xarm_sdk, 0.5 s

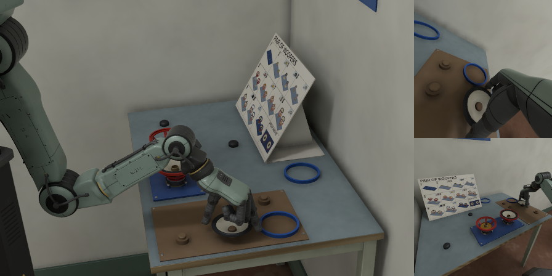R 259 -488 35, -1 1 -100, 17 -99 -1, 82, tips 19 -13 147, 20 123 149, 8 53 89, -13 49 79. Base. Camera -947 -1022 999, 79 39 -48, 42 -91 -5
arm.set_servo_cartesian([259.5, -488.4, 35.3, -179.2, 0.3, 9.8])
arm.set_gripper_position(607)
arm.move_thumb(19.3, -13.4, 147.3)
arm.move_index(20.0, 123.4, 149.0)
arm.move_middle(7.7, 52.7, 89.4)
arm.move_ring(-13.2, 48.6, 79.4)
base.move(0.0, 0.0, 0.0)

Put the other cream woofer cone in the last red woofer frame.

arm.set_servo_cartesian([259.4, -488.4, 35.5, -179.2, 0.3, 9.8])
arm.set_gripper_position(413)
arm.move_thumb(19.5, 3.2, 148.4)
arm.move_index(19.3, 116.9, 150.5)
arm.move_middle(7.7, 52.7, 89.0)
arm.move_ring(-13.2, 48.2, 79.1)
base.move(0.3, 0.0, 0.0)
